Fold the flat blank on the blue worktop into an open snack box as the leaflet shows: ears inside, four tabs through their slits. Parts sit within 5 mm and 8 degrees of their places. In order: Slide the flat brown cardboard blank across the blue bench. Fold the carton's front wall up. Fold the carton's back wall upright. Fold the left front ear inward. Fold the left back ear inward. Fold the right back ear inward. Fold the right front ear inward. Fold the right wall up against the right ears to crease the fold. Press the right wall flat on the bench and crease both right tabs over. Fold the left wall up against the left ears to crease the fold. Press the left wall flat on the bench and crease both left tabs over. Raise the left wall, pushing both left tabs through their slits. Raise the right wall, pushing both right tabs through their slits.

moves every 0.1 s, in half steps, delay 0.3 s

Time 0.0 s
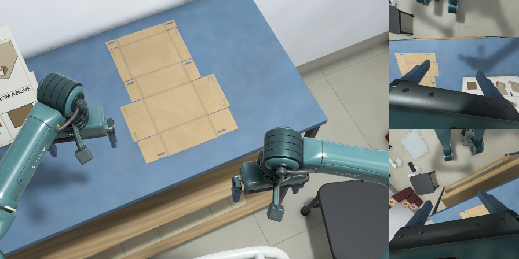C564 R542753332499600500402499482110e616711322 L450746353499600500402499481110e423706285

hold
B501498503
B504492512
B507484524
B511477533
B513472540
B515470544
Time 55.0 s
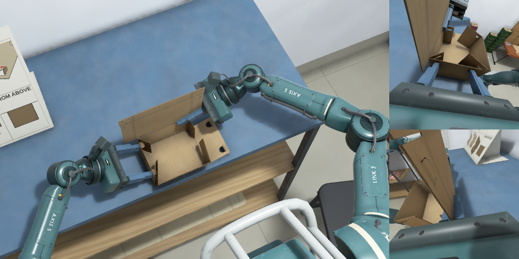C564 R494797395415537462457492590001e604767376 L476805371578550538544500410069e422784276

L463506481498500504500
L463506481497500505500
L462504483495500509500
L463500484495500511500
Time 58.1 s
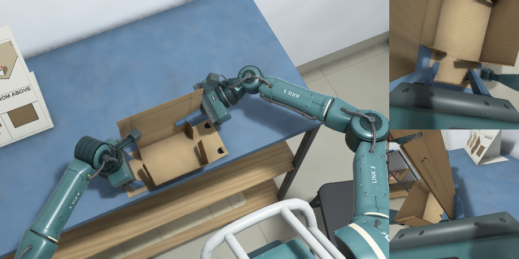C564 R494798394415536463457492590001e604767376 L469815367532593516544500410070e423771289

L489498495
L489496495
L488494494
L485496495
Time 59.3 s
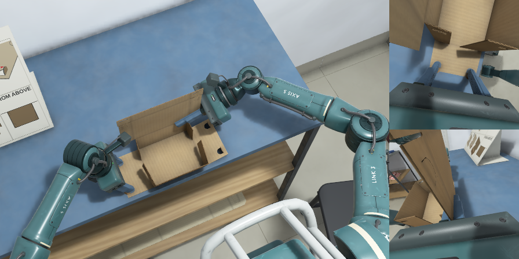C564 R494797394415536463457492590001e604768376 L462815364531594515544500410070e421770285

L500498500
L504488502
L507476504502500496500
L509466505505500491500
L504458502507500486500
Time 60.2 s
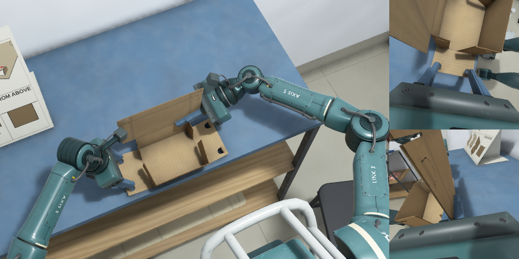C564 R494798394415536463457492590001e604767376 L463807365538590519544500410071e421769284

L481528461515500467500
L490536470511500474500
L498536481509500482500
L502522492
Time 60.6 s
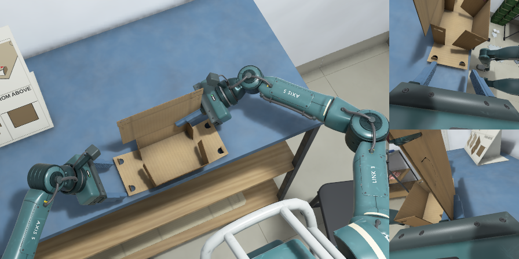C564 R494798394415536462457492590001e604767376 L458808356561574530544500410080e416774265

hold
L500502500500500500500
hold
hold
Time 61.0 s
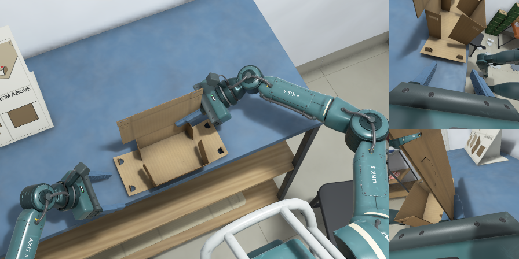C564 R494798394415536462457492590001e604767376 L458813353567567533544500410080e416777261

hold
R502490496504500502500 L508504502
R503480495507500504500 L515506505
R504474493509500505500 L520506505
R503478495507500504500 L519504507
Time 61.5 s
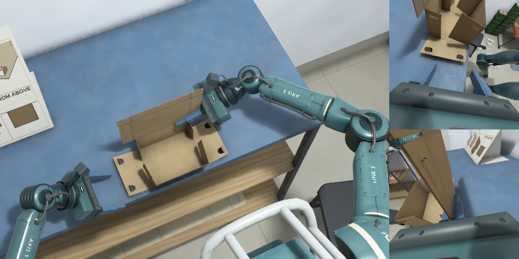C564 R494797394415536463457492590001e605767376 L458813353566567533544500410080e416777261

R502486496 L521502508
R500496500 L521498508501502498510
R498510504495500497500 L522490505503500495500
R496520507489500495500 L524482501505500489514
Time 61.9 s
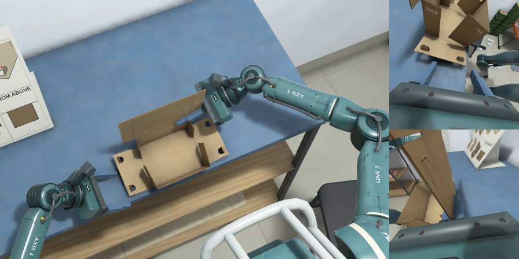C564 R494793393414536464457486589001e607765375 L462815355566567533544500410080e416778262

R496524507488500494500 L527478500509498482500
R496524507488500494500e481504502 L529478504513494475493
R497516505e486502502 L524484510512486477500
Re498500499 L517492515511476483491
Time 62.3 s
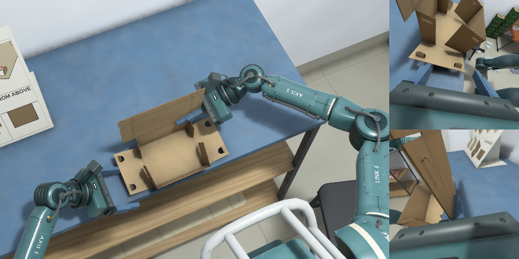C564 R494795394415536463457492590001e604766376 L468812356570562534544500410098e417780262

L515494519509470487500
R500500500500500500500 L515494519508468488500
L515496514504468493500
L516496513501468498490
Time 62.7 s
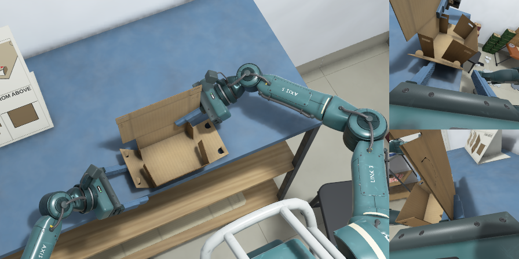C564 R494798395416536461457497590001e603767376 L472809358574549547553500415085e417782258

L515492514501472498500
L512494515501480498500e494480508
R498502499 L506498510500490500500
L501498503
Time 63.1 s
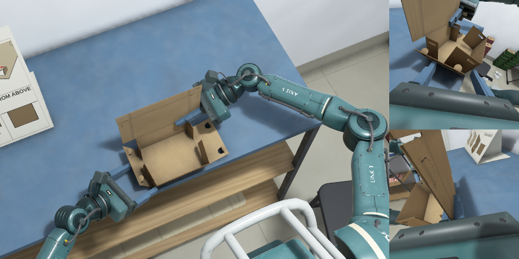C564 R494798395416536461457497590001e603767376 L476808362561543567574500433075e416780255

hold
hold
hold
L503500504500504500495
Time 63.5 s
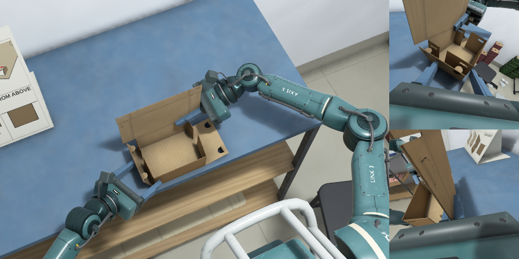C564 R494798395416536461457497590001e603767376 L477807363556542571578500438075e416778256

L504498506500508500490
L507496508500514500500
L507498508500518500500
L510498507500518500500
L508500506500516500500
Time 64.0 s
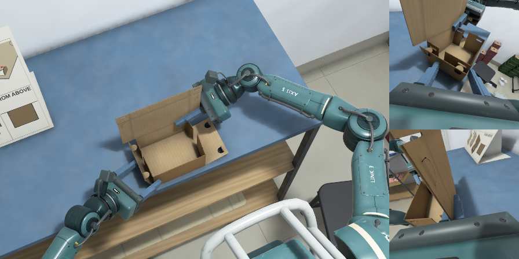C564 R494798395415536461457497590001e603767376 L478807364559542569576500435065e416779257

L509500505500516500500
L511500505500514500500
L512500504501510498500
L508500502
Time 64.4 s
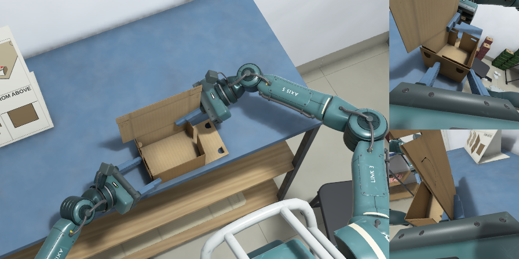C564 R494798395415536461457497590001e603767376 L479806365567543561567500426066e417782261

hold
hold
L502500496500504500506
L496500491500506500510
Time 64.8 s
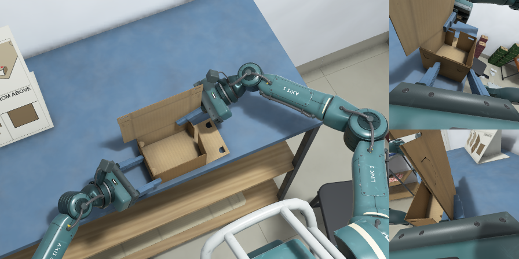C564 R494798395416536461457497590001e603767376 L480806365571542557563500422065e418783263

L487500491500512500500
L477500493500520500500
L472500497501530498500
L468500502501536498494
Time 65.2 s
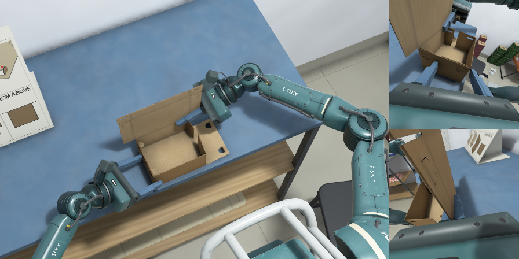C564 R494798395416536460456497590001e603767376 L479806364572542555560500420075e418783262

L465496511501534498500
L463492519501528498480
L471490530501514498500
L482490540501498498481
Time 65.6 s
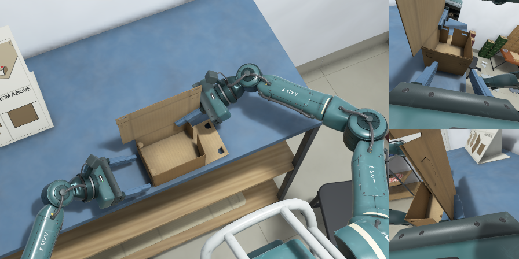C564 R494798395416536461457497590001e603767376 L472806364583541537541500409070e421785271

L486490545501488498500
L486490545501486498482
L485490542501486498500
L486490540501486498500
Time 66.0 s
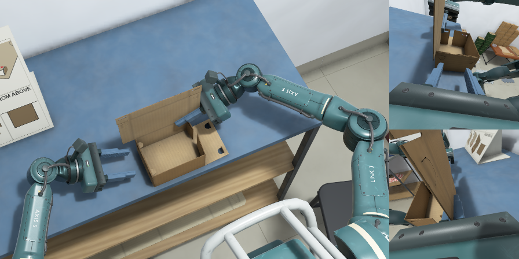C564 R494798395416536461457497590001e603767376 L467804371586539531534500406042e423785280

L492494525
hold
hold
hold
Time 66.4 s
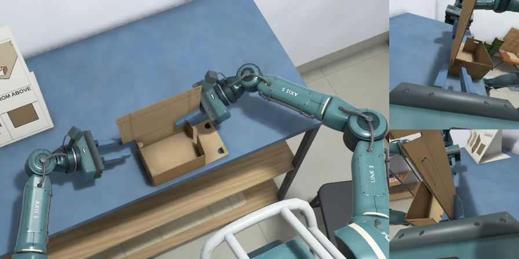C564 R494798395416536461457497590001e603767376 L464801380584538540543500410028e425784284

hold
L507484504
L516470508
L523468512
L529478515501500503494
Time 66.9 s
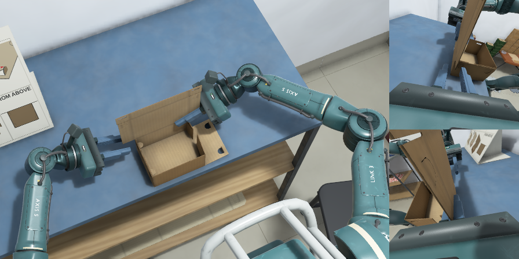C564 R494798395416536461457497590001e603767376 L464801380583538540543500410028e425784284

L535498515
L537514516504500502500e507502513
L535518515
L529516514
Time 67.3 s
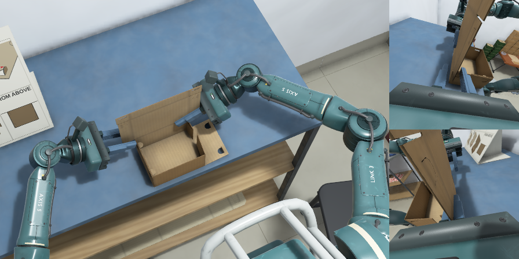C564 R494798395416536461457497590001e603767376 L469796383583538540543501410024e425782286

L518512509502500501500
L505504503
hold
L497500501500498500478
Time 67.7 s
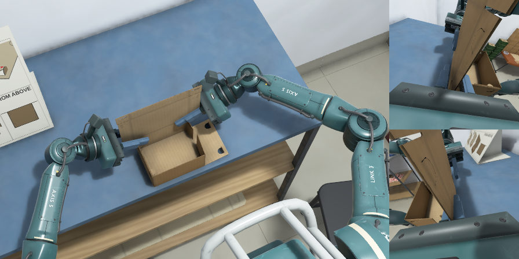C564 R494798395416536461457497590001e603767376 L477799386583538541543503410022e428784289

hold
L500502500
hold
L500500500
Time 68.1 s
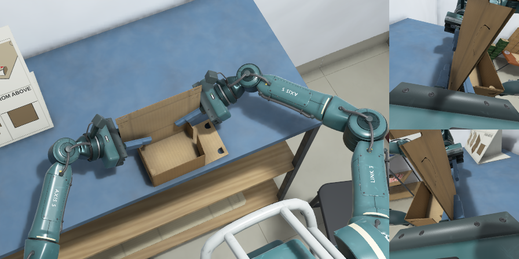C564 R494798395416536461457497590001e603767376 L477799386582538542544503410018e427784289

hold
hold
hold
R500500500500500500523
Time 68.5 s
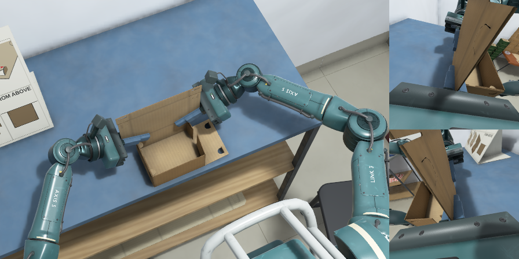C564 R494798395416536461457497590001e603767376 L477799386582538542544504410001e427784289

hold
hold
hold
hold
hold
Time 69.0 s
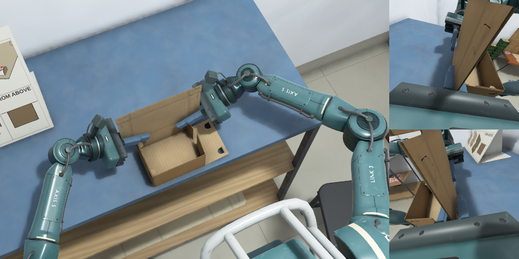C564 R494798394416536460456497590023e603767376 L477799386582538542544503410001e427784289

R511494505
R529486514498500499500
R548480524497500496500
R563478530499500493500
R574500531504500484500
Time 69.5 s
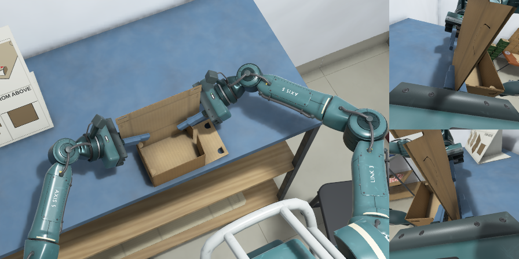C564 R494797395416536460457497590024e603767376 L477799386582538542544503410001e427784289

R579536526510500476500e537474494
R576558523513500471500
R566564516513500471500
R548560507513500475500
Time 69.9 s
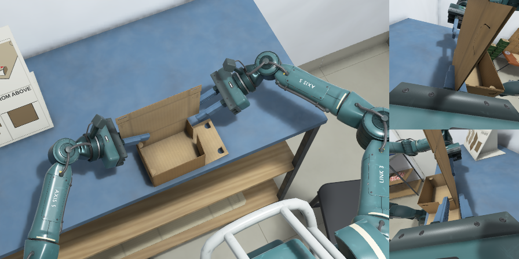C564 R510796402419544461457500590024e612761375 L477799386582538542544503410001e427784289

R528550498511500479500
R512534495507500486500
R502516496
R500504500501500498500
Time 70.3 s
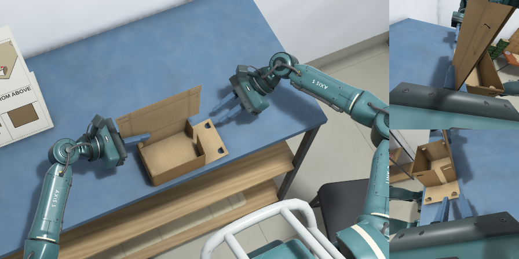C564 R522809404430563467457500590024e616759374 L477799386582538542544503410001e427784289

hold
hold
hold
R494504499 L505490491511500505500
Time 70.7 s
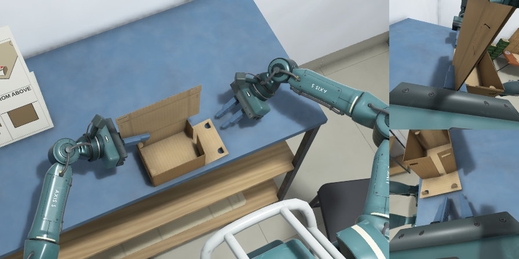C564 R523812404433567468457500590024e616759374 L477799386582539542544503410001e427784289

R490506497500498500500 L508478484521500511500
R488506496 L510474480525500513500
R488504496 L508476484523500512500
R487502495 L505484489514502507500
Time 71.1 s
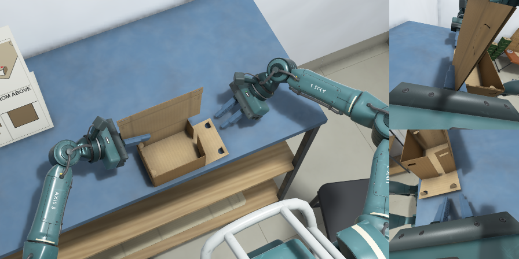C564 R522813403433567468457500590024e616759374 L478798385581538544544510411001e427784287

R485500495 L502494496
R488500494 L500500500501500498500
R488500492499500502500 L499502502
R488492485496500507500 L497508505493500496500
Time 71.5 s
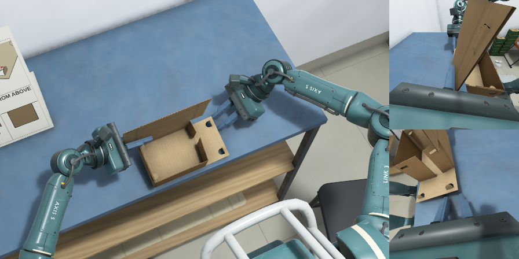C564 R519813402433567468456500590024e613760375 L479794382579538549542525413001e424783282

R489484474494500512500 L495514511486500493500
R491480469491500518500 L495516513484500492500
R489480468489500521500 L496518512484500492500
R489484470489500521500 L494518512482500491500
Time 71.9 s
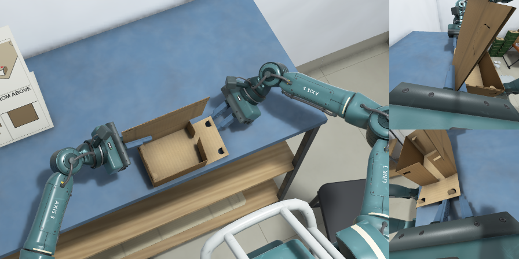C564 R517812400431564466456500590024e613761375 L478795383580538547543521412001e424784283

R486484470490500520500 L494516512484500492500
R485486472491500518500 L496510507491500495500
R485488477492500516500e504512497
R491492487495500511500
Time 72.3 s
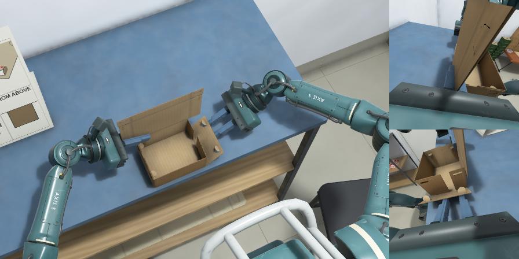C564 R514808392421549462456500590024e619765373 L477799386583538542543505410001e427784288

hold
hold
hold
hold
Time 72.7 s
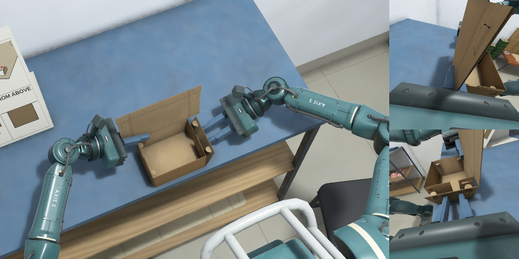C564 R512806389418541460456500590024e620767372 L477799386583538541543503410001e428784289

R495500497499500502500
R488498494498500504500
R486498493498500504500
R486498493498500504500
R488498494
R491498495
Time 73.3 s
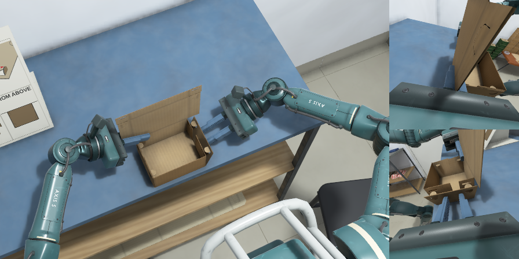C564 R510806388417539460457500590024e619768372 L477799386583538541543503410001e428784289

R493498496
R491498495
R488500494
R488500494
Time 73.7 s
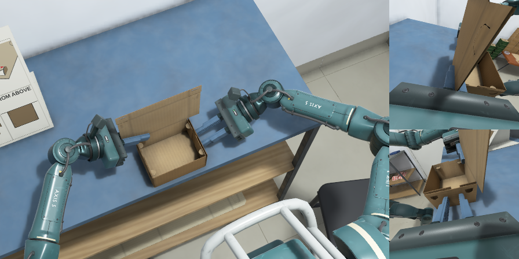C564 R508805387417538460457500590024e618769372 L477799386583538541543503410001e428784289

hold
hold
R511496501500498500503
R529492508500498500513
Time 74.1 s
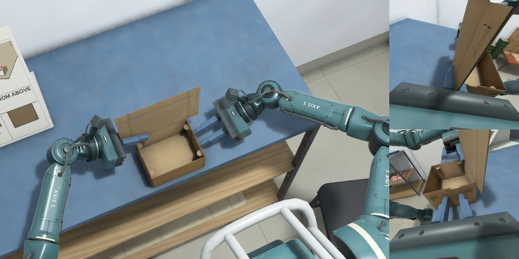C564 R507805387416538460457500590024e617769373 L476799386583538541543503410001e428784289

R547482522
R553474527501502498515 L502500501500498500523
R550468530
R545464527502500496515 L500500500500500500500
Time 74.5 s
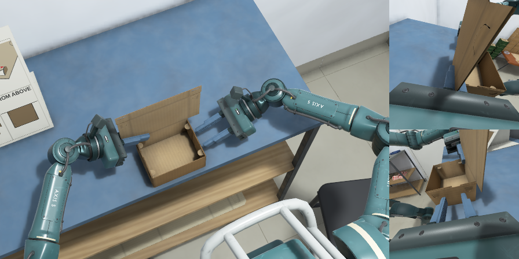C564 R513803389417538459456500590037e621768371 L477799386583538541543503410001e428784289

R542460528
R538460526502500496512e516472495
R535464524500500496500
R529470522 L496498500
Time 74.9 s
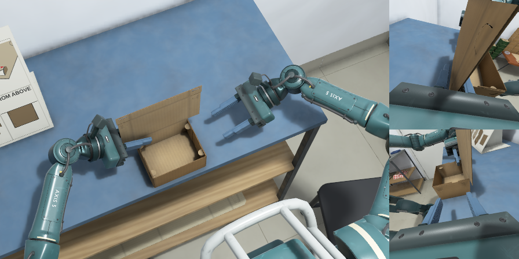C564 R523795395417540461457500590061e627764369 L477799386583538541543503410024e428784289

R516484513501500498500 L481490493
L464480482498500499504
L448472474497500496500
R500502500 L441468470497500496510
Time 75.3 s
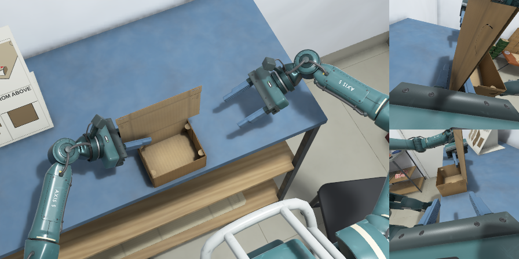C564 R529789399418542461457500590070e628760369 L476799386583538541543503410024e428784289

L439470462
L443472458498500499512
L457484456497500501500
L471496456496502503516
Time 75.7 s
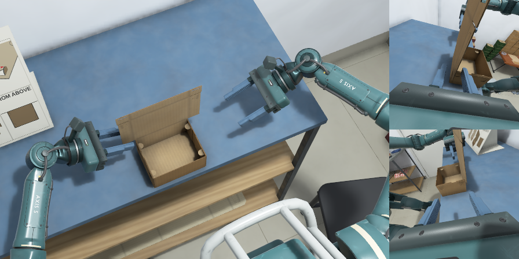C564 R529789399418542461457500590070e629760369 L463792379583538541544501410034e423780282

L477502452498502504500
L476502454498500504514
L479502458498500504500
L483502462498500504500
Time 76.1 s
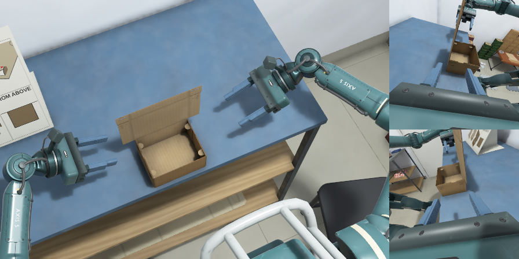C564 R529789399418542461457500590070e629760369 L455790369583540540543500410059e419778273

L489502477
hold
L500500500
hold
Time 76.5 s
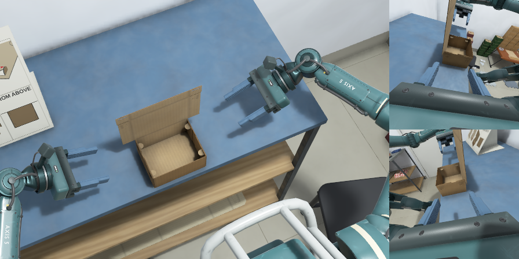C564 R529789399418542461457500590070e629760369 L452791361581542540544500410069e417777266

hold
hold
hold
hold
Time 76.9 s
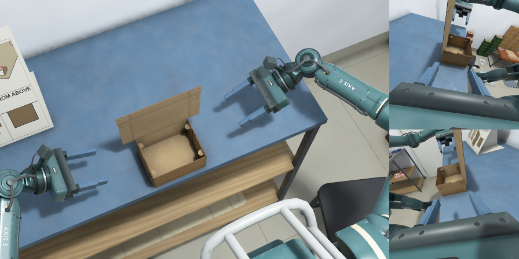C564 R529789399418542461457500590070e629760369 L451791361582542540544500410069e417777265

hold
hold
hold
hold
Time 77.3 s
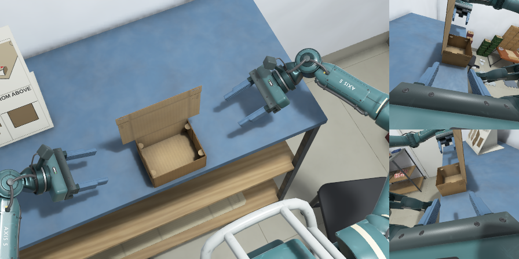C564 R529789399418542461457500590070e629760369 L451791361582542540544500410069e417777265

done
